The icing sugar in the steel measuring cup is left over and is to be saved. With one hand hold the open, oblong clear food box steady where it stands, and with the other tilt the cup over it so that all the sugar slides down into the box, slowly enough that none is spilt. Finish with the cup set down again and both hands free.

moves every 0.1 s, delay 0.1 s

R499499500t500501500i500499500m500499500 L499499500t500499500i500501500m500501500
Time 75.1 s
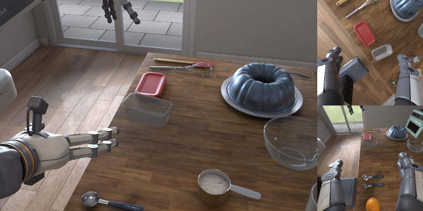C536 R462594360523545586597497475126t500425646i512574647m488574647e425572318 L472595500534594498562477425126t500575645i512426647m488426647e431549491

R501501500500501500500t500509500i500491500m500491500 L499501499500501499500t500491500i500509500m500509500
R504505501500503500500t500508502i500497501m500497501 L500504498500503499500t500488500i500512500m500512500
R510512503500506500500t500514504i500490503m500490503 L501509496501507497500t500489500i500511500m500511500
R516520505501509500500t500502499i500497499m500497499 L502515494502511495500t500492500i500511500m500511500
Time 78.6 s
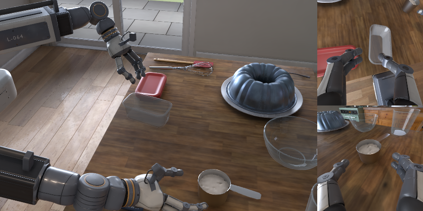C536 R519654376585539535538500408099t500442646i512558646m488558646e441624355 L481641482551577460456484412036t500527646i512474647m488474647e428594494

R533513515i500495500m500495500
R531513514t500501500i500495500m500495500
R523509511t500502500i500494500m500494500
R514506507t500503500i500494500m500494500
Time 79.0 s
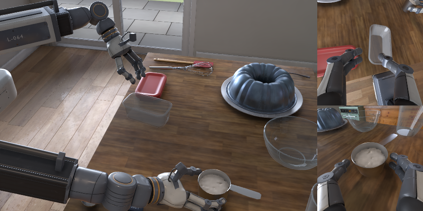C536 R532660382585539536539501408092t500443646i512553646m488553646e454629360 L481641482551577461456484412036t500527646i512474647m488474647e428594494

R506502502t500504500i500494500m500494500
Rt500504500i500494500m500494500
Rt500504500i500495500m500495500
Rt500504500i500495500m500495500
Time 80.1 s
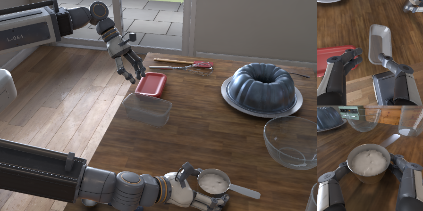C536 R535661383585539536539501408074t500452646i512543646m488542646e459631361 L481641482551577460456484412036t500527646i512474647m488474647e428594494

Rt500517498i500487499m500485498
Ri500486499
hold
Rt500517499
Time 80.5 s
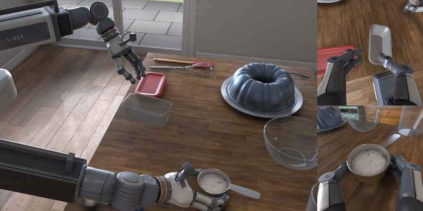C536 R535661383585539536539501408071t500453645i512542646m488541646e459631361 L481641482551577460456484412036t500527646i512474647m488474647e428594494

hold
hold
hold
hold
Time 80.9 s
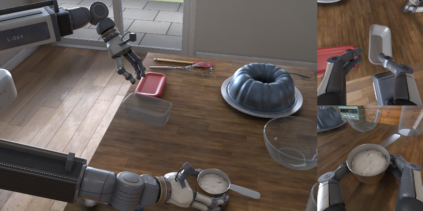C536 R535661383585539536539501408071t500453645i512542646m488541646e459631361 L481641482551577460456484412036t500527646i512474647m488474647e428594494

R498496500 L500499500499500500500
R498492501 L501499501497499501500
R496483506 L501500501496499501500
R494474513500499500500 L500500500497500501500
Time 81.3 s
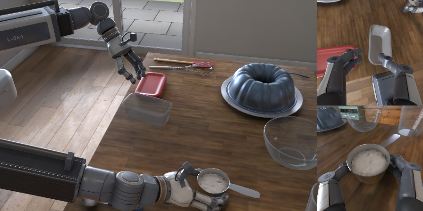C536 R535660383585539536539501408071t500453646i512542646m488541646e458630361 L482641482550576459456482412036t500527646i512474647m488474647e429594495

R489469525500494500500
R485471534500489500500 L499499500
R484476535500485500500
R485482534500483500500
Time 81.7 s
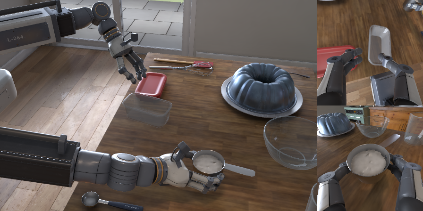C536 R531650393582540542546501411071t500453646i512541646m488541646e456621366 L482641482550576457456479413036t500527646i512474647m488474647e430595496

R486485532500481499500
R486488532500481500500
R486489532500481500500
R486490533499481500500
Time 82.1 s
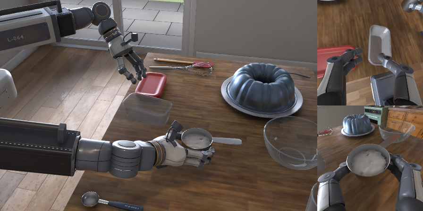C536 R525645407569540561566500425071t500453646i512541646m488541646e458616368 L482641482550576457456479413036t500527646i512474647m488474647e430595496

R486492534498481500500
R486493534497481500500
R485494534496481499500
R485494534496481499500
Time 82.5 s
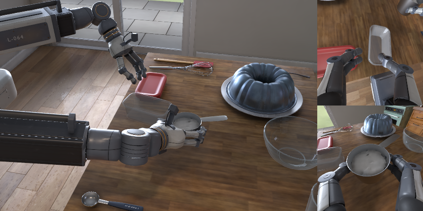C536 R519642421550542575584498445071t500453646i512541646m488541646e463613373 L482641483550576457456479413036t500527646i512474647m488474647e430595496

R485495535496482499500
R486496534495482499500
R485497534496482498500
R486498532496482498500
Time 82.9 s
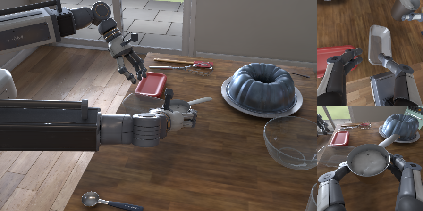C536 R513641436530547583595494469071t500453646i512541646m488541646e469610381 L482641483550576457456479413036t500527646i512474647m488474647e430595496

R487499528497485498500
R489499522497488499500
R491499515498491499500
R495498509499494499500
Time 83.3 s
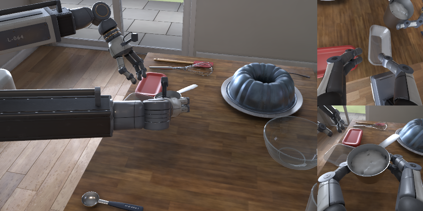C536 R507641448513551585599491490071t500453646i512541646m488541646e474608390 L482641483550576457456479413036t500527646i512474647m488474647e430595496

hold
R498498501
hold
hold
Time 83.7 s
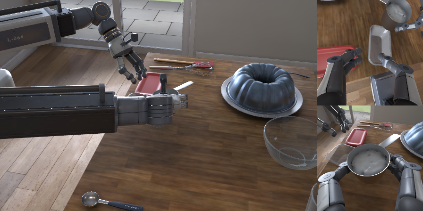C536 R506641450509551585599490495071t500453646i512541646m488541646e475608392 L482641483550576457456479413036t500527646i512474647m488474647e430595496

hold
hold
hold
hold
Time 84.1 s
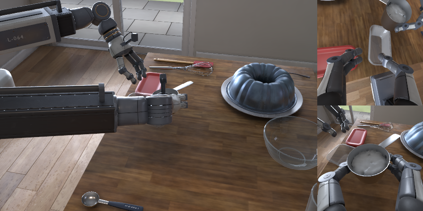C536 R506641450509551585599490495071t500453646i512541646m488541646e475608392 L482641483550576457456479413036t500527646i512474647m488474647e430595496

hold
hold
hold
hold
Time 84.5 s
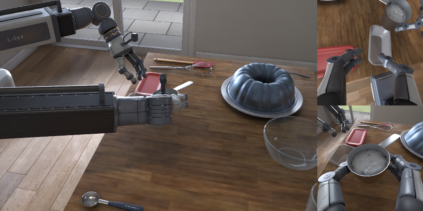C536 R506641450509551585599490495071t500453646i512541646m488541646e475608392 L482641483550576457456479413036t500527646i512474647m488474647e430595496

R499498499499500500500 L500503497t500495500i500505500m500505500
R500498499498500499500 L502509495
R500497499497499498500 L504518492t500495500i500505500m500505500
R500497498496499496500 L506525490501500500500t500495500i500505500m500505500
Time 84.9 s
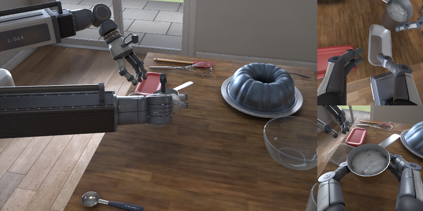C536 R506641450510552585599489495071t500453646i512541646m488541646e475607392 L483643482550576457456479413030t500524646i512477647m488477647e430596495

R500496498494499495500 L506528489t500495500i500505500m500505500
R500496498492498494500 L505526490501500500500t500495500i500505500m500505500
R500495499492498494500 L503519493t500495500i500505500m500505500
R500495499491498494500 L501511495t500495500i500505500m500505500
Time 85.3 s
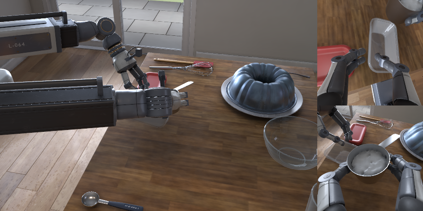C536 R507641450511558580598483499071t500453646i512541646m488541646e475604394 L485654478549576458456480412018t500518646i512483647m488483647e432605492

R500495500491497493500 L500504498t500495500i500505500m500505500
R500495500491497493500 Lt500495500i500506500m500506500
R500496500492498494500 Lt500495500i500506500m500506500
R500496500492498494500 Lt500495500i500506500m500506500
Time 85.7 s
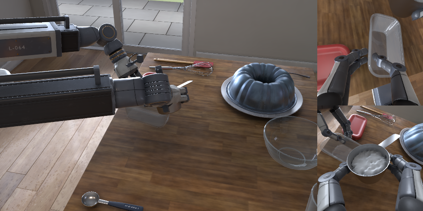C536 R507640450514567573596474505071t500453646i512541646m488541646e474599398 L486658477549576458456480412007t500512646i512488647m488488647e433607491

R500496500493498494500 L499498499t500497500i500501500m500506500
R499496500495498495500 Lt500494497i500505497m500504498
R499497500497499497500 Lt500489494i500509495m500507496
R499498500498499498500 Lt500485492i500513494m500510494
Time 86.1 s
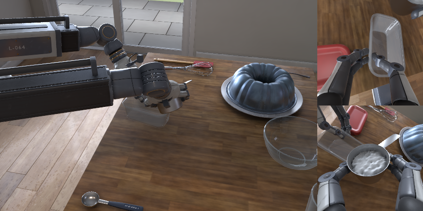C536 R508639450518572567594467510071t500453646i512541646m488541646e472595401 L486658477549576458456480412002t500510646i512491647m488492648e433607491

Li500512495
Lt500486493m500511495
hold
hold
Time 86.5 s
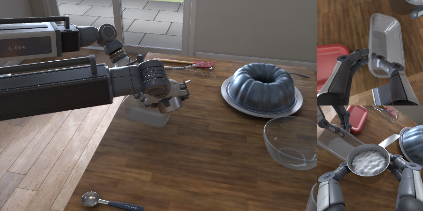C536 R508639450519573566593466512071t500453646i512541646m488541646e472595402 L486658477549576458456480412000t500509645i512492646m488493646e433607491

hold
hold
R499497500498500499500
R499497500496499496500
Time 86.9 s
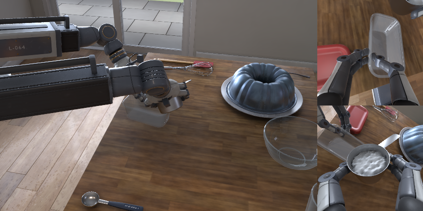C536 R508639450519573566593466512071t500453646i512541646m488541646e472595402 L486658477549576458456480412000t500509645i512492646m488493646e433607491

R499496502492497493500
R498496502489496490500
R498495504487496488500
R498495504487495487500
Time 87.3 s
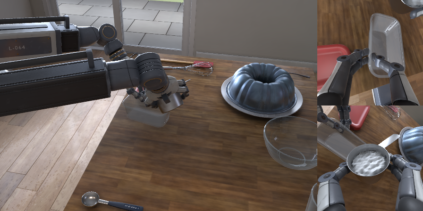C536 R508639450523577559590459519071t500453646i512541646m488541646e470592406 L486658477549576458456480412000t500509645i512492646m488493646e433607491

R498496504487495487500
R497497505487495487500
R496498505487495487500
R496498504488495488500
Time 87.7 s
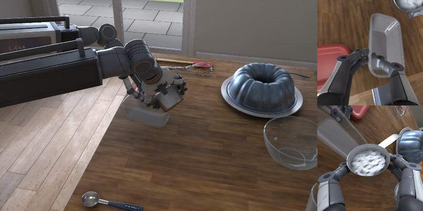C536 R508638452534582546579449533071t500453646i512541646m488541646e464589414 L486658477549576458456480412000t500509645i512492646m488493646e433607491

R497499503490496489500
R497499503491497490500
R496500503493497491500
R496499503494497492500
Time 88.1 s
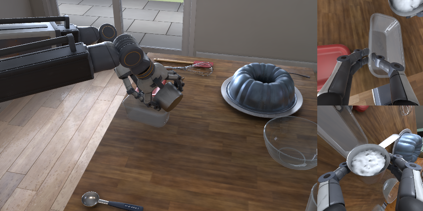C536 R507638454545582536568443546071t500453646i512541646m488541646e457590420 L486658477549576458456480412000t500509645i512492646m488493646e433607491

R497499502494497492500
R497499503494497492500
R497499502494497492500
R497499502494497492500
